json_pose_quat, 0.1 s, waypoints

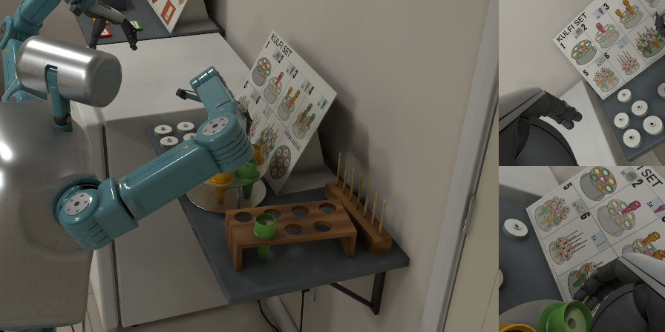R 589 30 115, 1 0 -100, 92 40 1, 47, tips 15 16 124, 22 77 125, 4 78 125. L 394 338 274, 0 0 -100, -100 0 0, 96, tips 15 12 123, 21 -106 124, 4 -106 125. Base. Camera -169 -1404 1055, 42 74 -53, 88 -48 3
{"right": {"position": [0.589, 0.030, 0.115], "rotation": [0.002, 0.548, 0.837, 0.002], "gripper": 0.047, "thumb": [0.015, 0.016, 0.124], "index": [0.022, 0.077, 0.125], "middle": [0.004, 0.078, 0.125]}, "left": {"position": [0.394, 0.338, 0.274], "rotation": [0.000, 0.707, -0.707, 0.000], "gripper": 0.096, "thumb": [0.015, 0.012, 0.123], "index": [0.021, -0.106, 0.124], "middle": [0.004, -0.106, 0.125]}, "base": [0.000, 0.000, 0.000]}

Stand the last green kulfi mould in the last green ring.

{"right": {"position": [0.587, 0.023, 0.142], "rotation": [0.001, 0.552, 0.834, -0.001], "thumb": [0.015, 0.015, 0.124], "index": [0.022, 0.079, 0.125]}}
